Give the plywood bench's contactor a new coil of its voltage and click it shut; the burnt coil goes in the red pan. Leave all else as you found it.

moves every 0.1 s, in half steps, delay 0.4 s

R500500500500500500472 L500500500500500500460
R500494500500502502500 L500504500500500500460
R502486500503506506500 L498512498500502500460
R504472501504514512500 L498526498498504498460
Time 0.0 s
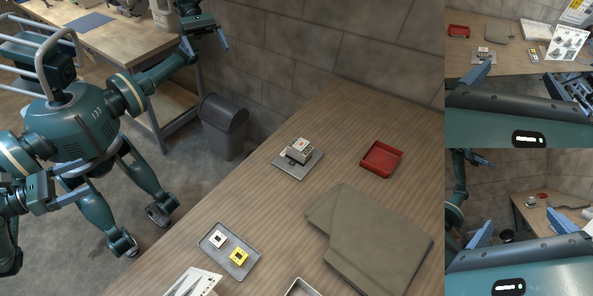C548 R406632353586506551551487415110e323695322 L486605446538550422412491452110e456644524

R507458505505522517500 L495540497497508496500
R512450512505526521500 L495556493495510497500
R518454524508528523500 L496566488493512495500
R523464533508528523500 L498570486491514495500
R527476540508528523500 L498570484491516495500
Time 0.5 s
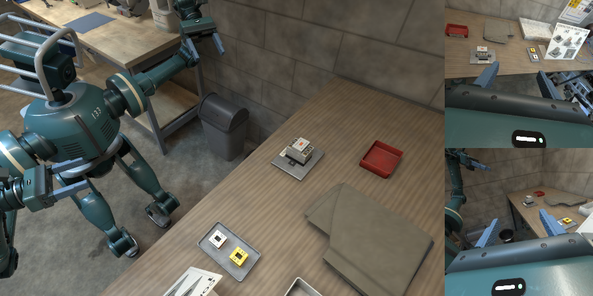C548 R406628353589510545546492412082e323690319 L485609446536549421412492454075e456647524

R531490544508528523500 L499570480491514495500
R534502547508528525500 L502570473491514495500
R534512547508528525500 L505566469491514495500
R533522543508528523500 L507562465491514495500e480562487
R532530539508526523500 L510560458493514495500
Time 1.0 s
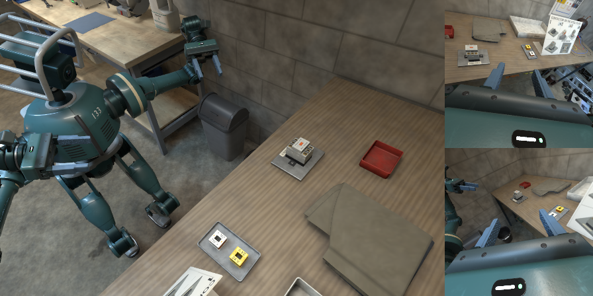C548 R412619361593528524524505403082e332665311 L484626443529541414406493466057e457668521

R532536538508526523500 L513556453495512497500
R534540535508528525500 L517550451498512498500
R533544531508528525500 L520544446500510498500
R535546527508526523500e540454534 L521540442502510498500
R534548523508526523500e532450536 L523534440504508497500
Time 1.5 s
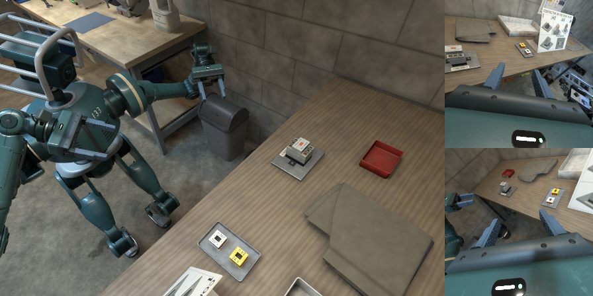C548 R421624373588548504497514401082e349646315 L486642433519534408403495478057e452686517

R534548521508528525500e528448536 L525528437504508497500
R536548521508528525500e532456539 L526522435504508497500
R537548518506526523500e531458542 L524514435506508497500
R537546517506526523500e535472543 L524506435506506497500
R535546515508526523500e535478545 L523494442504506497500
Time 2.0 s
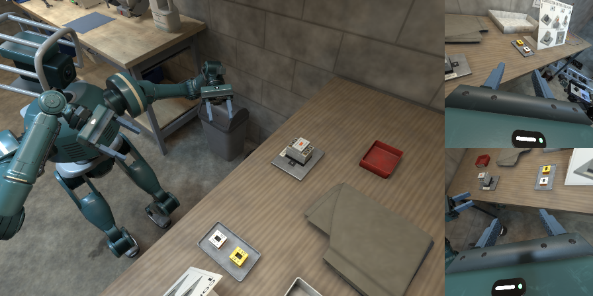C548 R430636380574566487469517406082e362634324 L491653418511534407401497487057e454686515

R537546515508526523500e536480547 L518484449500506498500
R538546512508526523500e538488549 L510480458500506498500
R538548512508526525500e542498552 L504486471500506498500
R534550511508526525500e537494553 L502492486
R530550512506526523500e534498551
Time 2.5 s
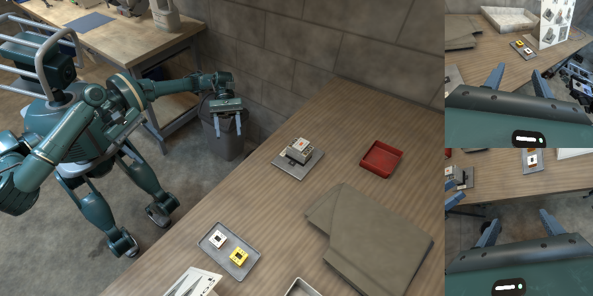C548 R440649385553582476444513418082e371625336 L497655402505538408400499494057e463674511

R524544508505522517500e529506542 L500498500
R513534504504516514500e518506527
R504520501503510508500e508500513
hold
hold
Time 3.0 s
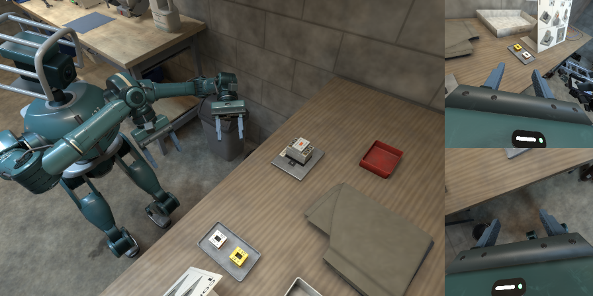C548 R449661388527592472424503435082e381623349 L498653397502538407400500497057e468675502

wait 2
R500500500 B501501500
B505504501
B511509503
L502502500 B517514505
B522519507
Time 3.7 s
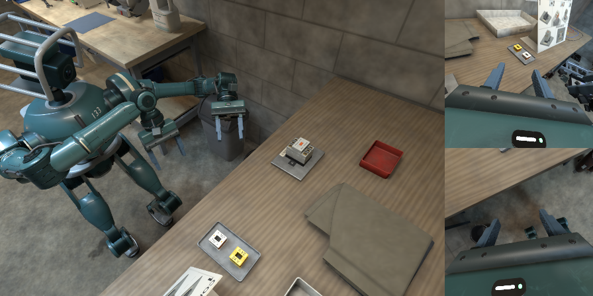C548 R450665388521594472420500440082e383623353 L498653397503538407400500497057e468675502

B526523508
B531527510
B535530511
B538533512
B541536512
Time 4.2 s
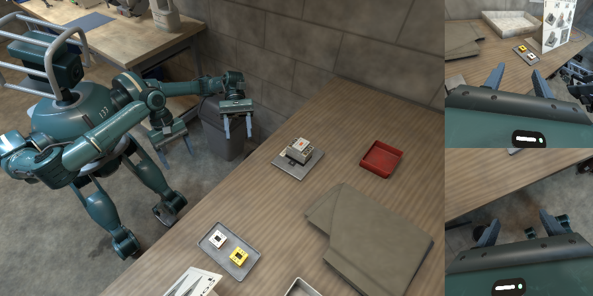C548 R459665389522594473421500439082e393624352 L507653398504538407400500496057e475675503

L500500500 B543538513
B545539513
B545539514
B545539514
B544539513
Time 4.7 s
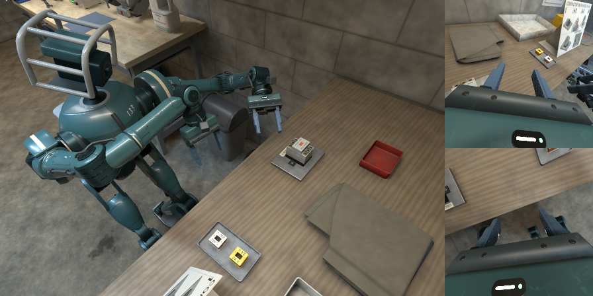C548 R485665392523594473423500436082e421624353 L533653403508538408400500492057e497675507

B543538513
B541536512
B538533512
B534529510
B530526509
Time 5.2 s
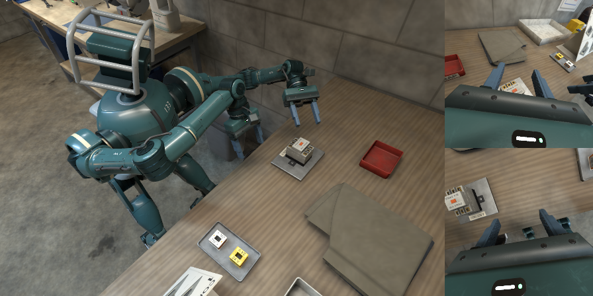C548 R519665397524594475427500432082e456624355 L565653411512538408401500487057e524675513

B526522508
B521518507
B516513505
B510509503
hold
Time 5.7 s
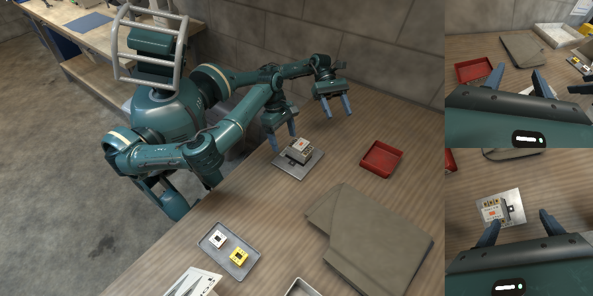C548 R544665402525594475429500429082e485624358 L590653418515538409401500483057e547675518

hold
hold
hold
hold
hold
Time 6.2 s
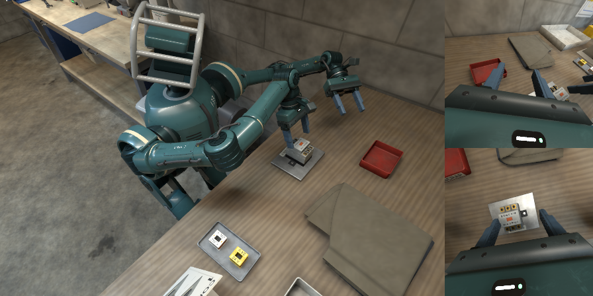C548 R556665405525594476431500428082e496624360 L602653421517538409402500482057e555675521

hold
R510500514 L500502500506498502500
R518500528 L500502502512496504500
R520506532500498500500 L498504506520494506500
R516510526 L498508508528492508500
R510510514 L498508510534492510500
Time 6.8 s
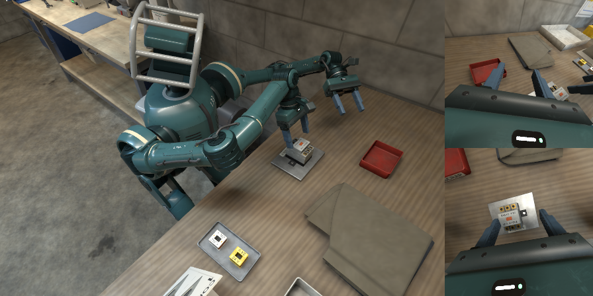C548 R556665405525594476431500428082e495624360 L601653421517538409402500481057e555675521

L498506510534490512500
L498506510534490512500
L496508510536490510500
L496506512536490510500
L496506512536490510500
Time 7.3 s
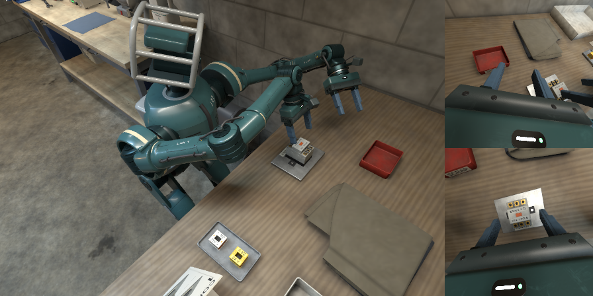C548 R560667412525594476431500427082e498625367 L601655423519559421403498475057e559670517

L496504512534490510500
L496504510532492510500e516470466
L496502508524494508500e512468474
L498502506516496506500e506474488
L498500504508498502500
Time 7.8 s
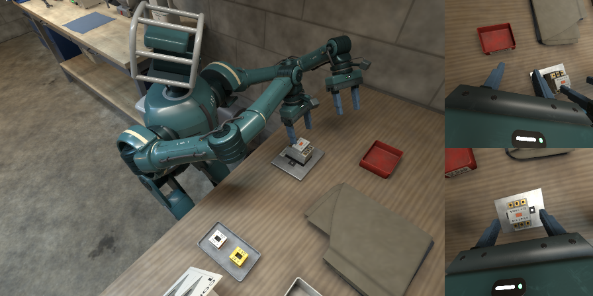C548 R560667412525594476431500427082e498625367 L600656426519582446406499466057e565663507

hold
hold
hold
R504512500500498500496
R506528498
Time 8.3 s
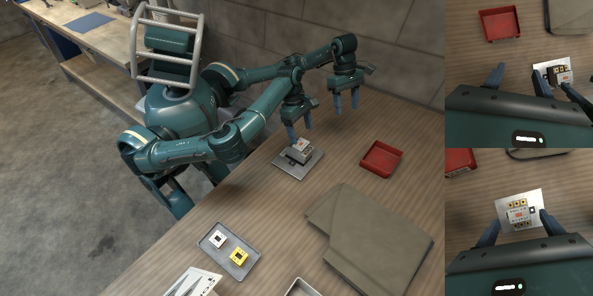C548 R560667412525594476431500427082e498625367 L600657428517590461408500461057e568656501

R510552496500498502500
R512566496502498502492
R508570498
R502564498
R500548500
R500534500
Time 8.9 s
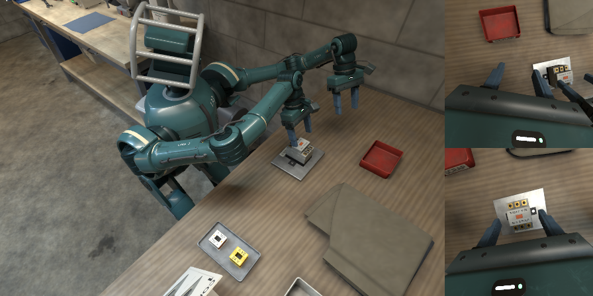C548 R561672411525594477432500427078e499628366 L600657428517590460408500461057e568656502

hold
R500506500
R500500500
R500500500500500500460
R500500500500500500460
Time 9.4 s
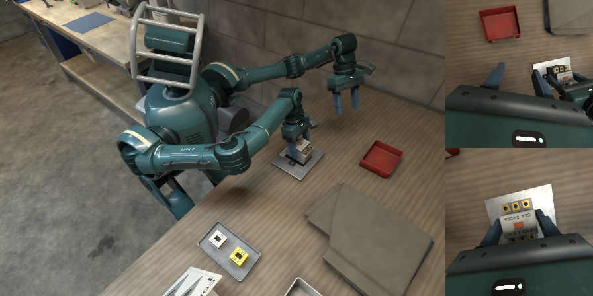C548 R562687411525594477432500426070e501635365 L600657428517590460408500461057e568656502

R500500500500500500460
R500500500500500500460
R502500502500500500490
R502500500500500500490
R502500500500500500490
hold
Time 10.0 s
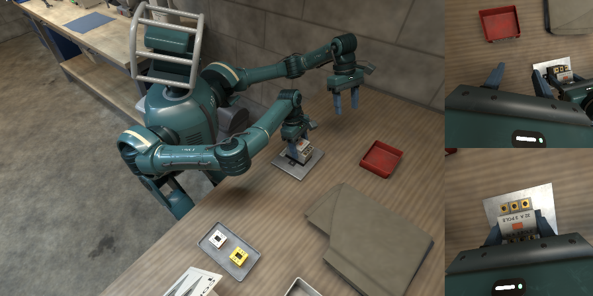C548 R562687411525594477432500426058e501635365 L600657428517590460408500461057e568656502

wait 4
R498486502
R498470502
R500446502
R500426496
R496418480500498500500
R490420460 L498500500502498500500
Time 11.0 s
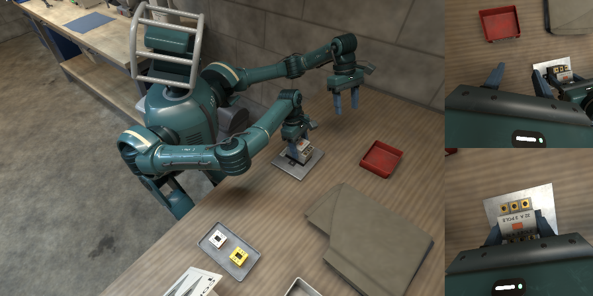C548 R562687411525594477432500426058e501635365 L600657428517590460408500461057e568656502

R482434434498498500500 L486502492502496500500e500496500
R474450414498496498500 L468504484502494502500e498486508
R472462402 L440508474502490502500e498476512
R472468400500496500500 L418514464504488504500e500484498
R470470400498496500500 L408528460506484504500e506496484
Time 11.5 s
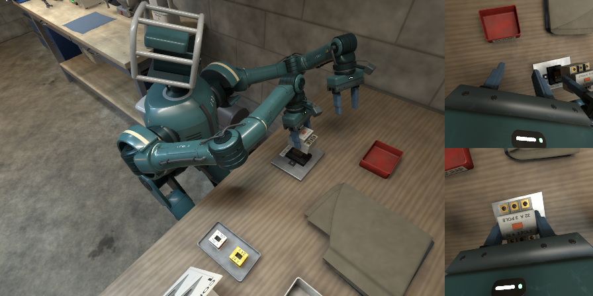C548 R561669407525594478433500426058e497626363 L600657428517590461408500461057e568656501

R470472398 L408538460506480504500e506492478
R470472398498498500500 L412550464506474504500e506488478
R472474398500496500500 L418558470506468506500
R472474400500496500500 L428556474506468506500
R472474398498496500500 L438544480506470504500e508488464
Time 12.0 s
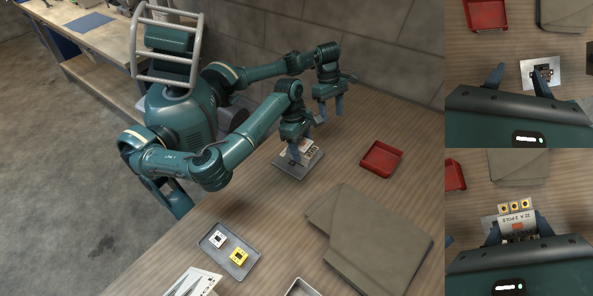C548 R554659383527594478436500423058e486622343 L584660421519592465412500452057e568653501

R470472400 L456524488504478504500e504476478
R470472400498498498500 L472506494502484504500e502476486
R472472400500498498500 L488498498502492502500e500484488
R472472398500496500500
R470474398498496500500
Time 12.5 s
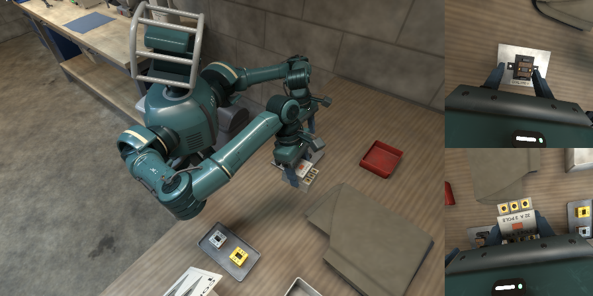C548 R546652356528593478439500421058e471623327 L563674414523594476428500431057e570651493

R472472400
R472472402498498498500
R474474408500496498500
R480480428
R486486454498498500500
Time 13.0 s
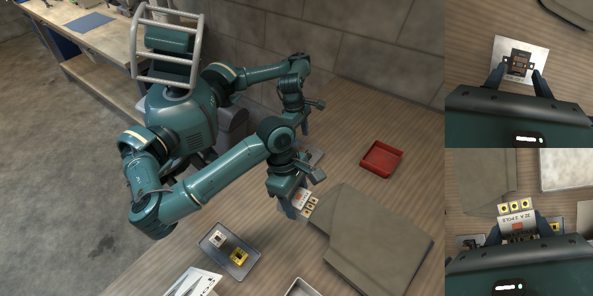C548 R539646332530593479441500419058e457625318 L560674413523595479433500426057e570648491

R494492480
hold
hold
R500500500
L500504498
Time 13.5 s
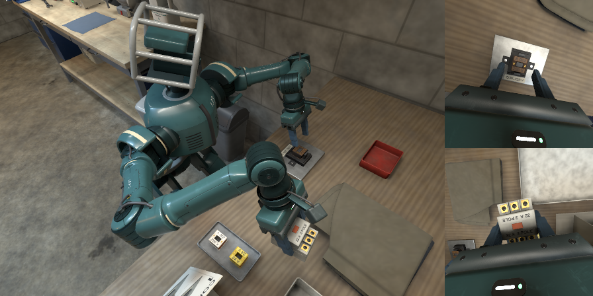C548 R532640309532592479443500418058e449626315 L560674413523595479433500426057e570648491

L502518496
L504534492500502500494
L504552490
L504562490498502500500
L502558494498502500500
L502542498
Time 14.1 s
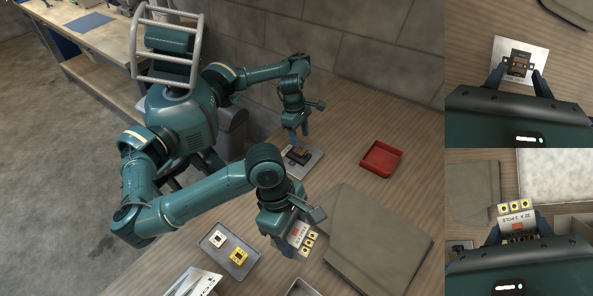C548 R532639308532592478443500418058e449626315 L560676412523595479433500426057e570648491

L500522500
hold
hold
L500500500500500500460
L500500500500500500460
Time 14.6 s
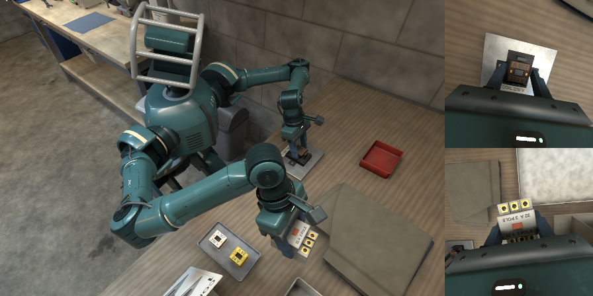C548 R532639308532592478443500418058e449626315 L561689411523595478431500427051e570655492

L500500500500500500460
L498500500500500500490
L498500500500500500490
L500500500500500500490
hold
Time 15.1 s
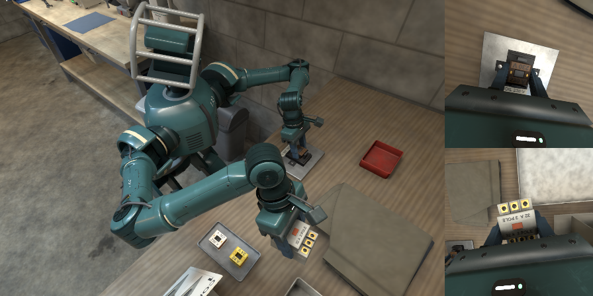C548 R532639308532592478443500418058e449626315 L561690411523595478431500427040e570656492

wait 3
L500484500
L500466500
L504448500
L516438500500498498500
L548442494498494498500
L578454490498492498500
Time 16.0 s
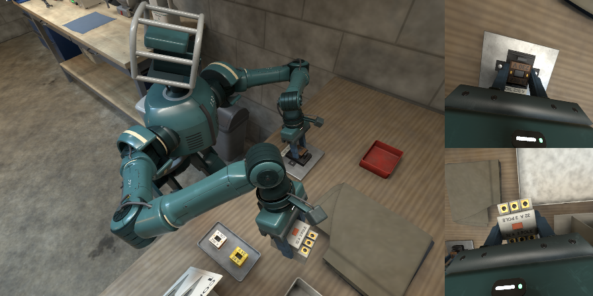C548 R532639308532592478443500418058e449626315 L561689411523595478431500427039e570655492

L600472488498492498500
L608486488498492496500
L612496489498492496500
L614500489498492496500
L614500489498492496500
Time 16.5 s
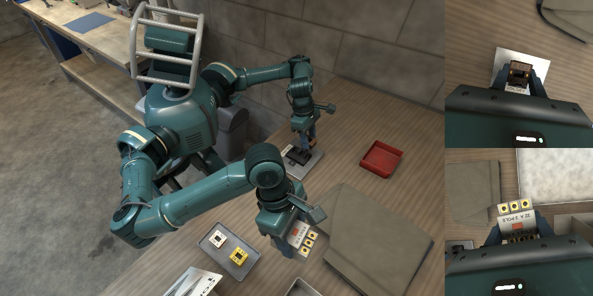C548 R532639308532592478443500418058e449626315 L570676409524595478434500425039e570650490

L612498489498490496500
L612498487498490496500
L612502487498492494500
L608514488498492494500
L598524490498492496500
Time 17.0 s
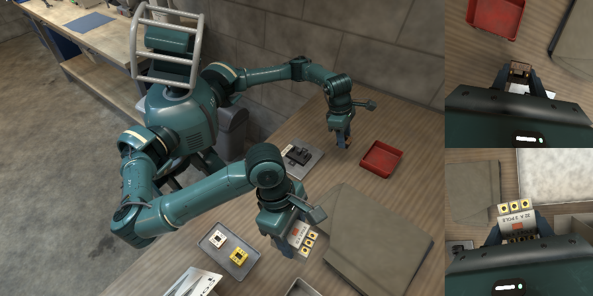C548 R532639308532592478443500418058e449626315 L599674406527594479439500421039e571650486

L566532492498494496500
L534534496498496496500
L512522498
hold
hold
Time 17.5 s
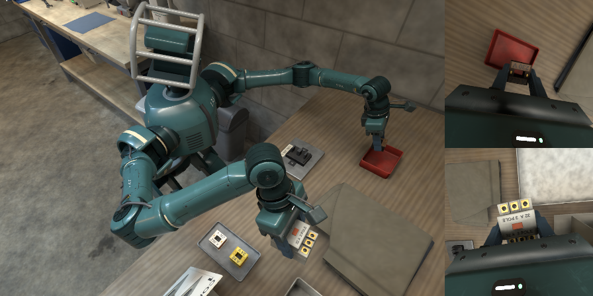C548 R532639308532592478443500418058e449626315 L627676402531593480446500416039e571649474

hold
hold
L496516506
L494534510
L494556512
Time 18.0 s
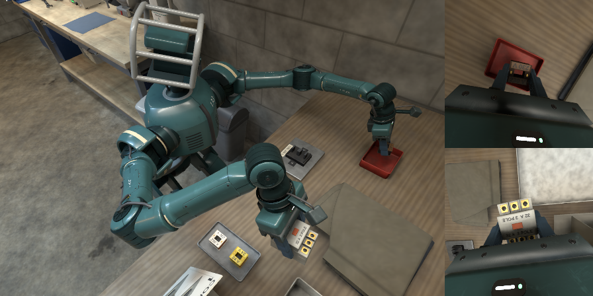C548 R532639308532592478443500418058e449626315 L631681402533592479447500415039e571650472

L496566508
L498558504
L500540502500500500513
L500518500
hold
hold
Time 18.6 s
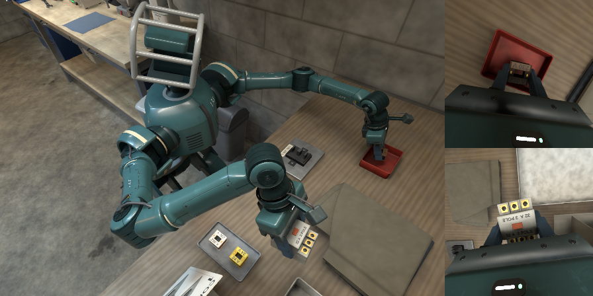C548 R532639308532592478443500418058e449626315 L630691404533592479447500415039e572656476

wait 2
L500484500
L498464498500502500506
L490434494500510500500
Re500498500 L476418486500518500500e500458498
L448422472498524500500
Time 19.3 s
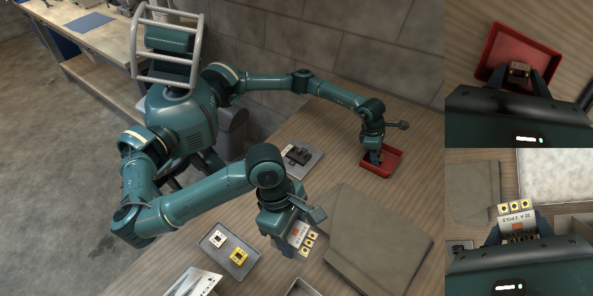C548 R532639308532592478443500418058e449626315 L630696404533592479447500415052e571658477

L424442460498530500500
L408464450498534500500
L400476446498534500500
L396488446498534500500
L396494446498534502500
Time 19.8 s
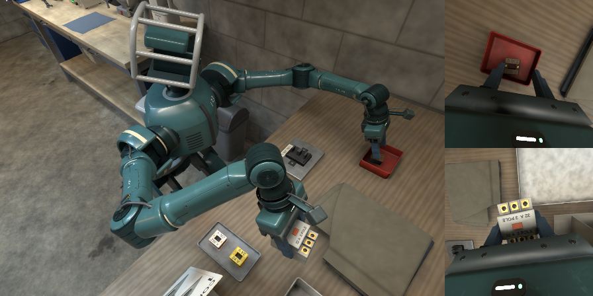C548 R532639308532592478443500418058e449626315 L625681401531592475438500421058e571651477

L396498446498534502500
L396498446498534500500
L396498446498536500500
L398498446498536502500
L396500446498534502500
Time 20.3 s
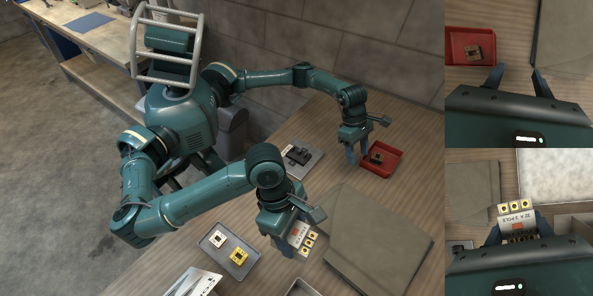C548 R532639308532592478443500418058e449626315 L599675387522591466417499444058e571650475

L396500448498534500500
L396500448498534500500
L396500448496534500500
L396500448496534500500
L396500448498534500500
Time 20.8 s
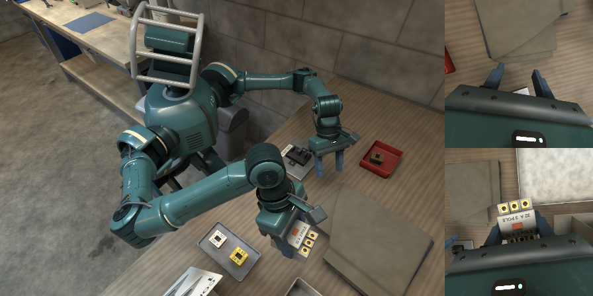C548 R532639308532592478443500418058e449626315 L572674374510591459404498472058e571651466

L394500448498534500500
L394500448498534502500
L396500448498534500500
L398500450498534500500
L396502450498534500500
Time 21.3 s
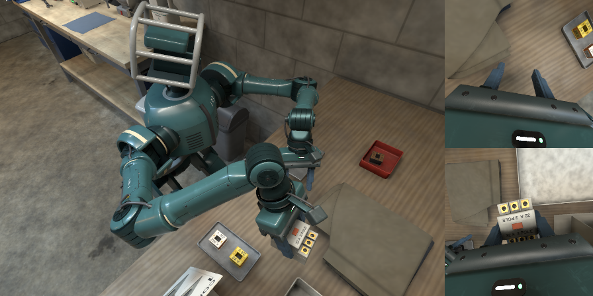C548 R532639308532592478443500418058e449626315 L544674360497590456400498503058e567651451

L396502450498534500500
L396506450496534500500
L396512452496534500500
L400522454498532500500
L410532458498530500500
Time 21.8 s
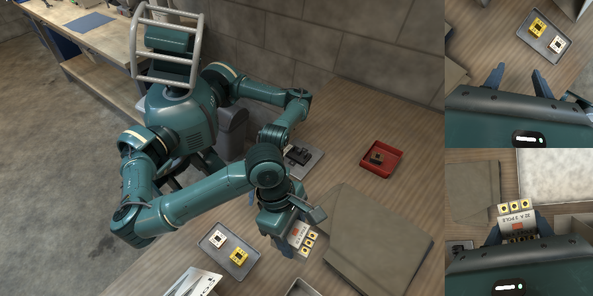C548 R532639308532592478443500418058e449626315 L519674349485589458405498530058e557650433

L438536470498524500500
L468534484498516502500
L490522496498508502500
L498508500
hold
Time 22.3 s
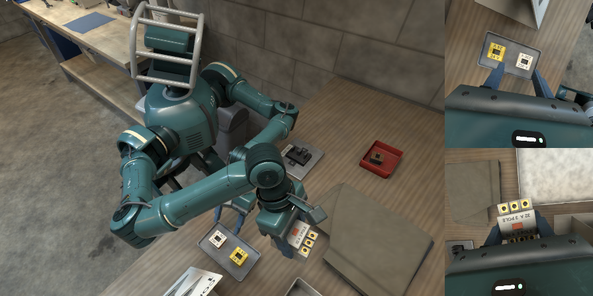C548 R532639308532592478443500418058e449626315 L492678336473589463418499557058e542651417

hold
hold
L498512500500500500497
L494528498500500500494
L492544498
L494550498500502500500
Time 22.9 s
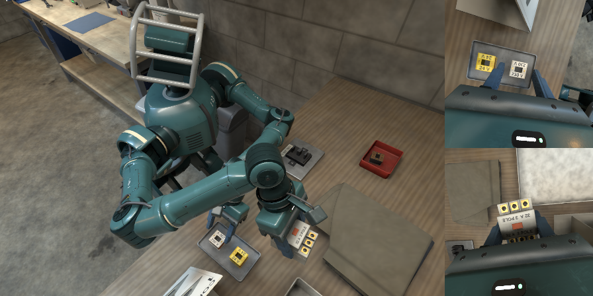C548 R532639308532592478443500418058e449626315 L486684333468588465425499566058e540654415

L498546500
L500534500
L500518502
hold
L500500500
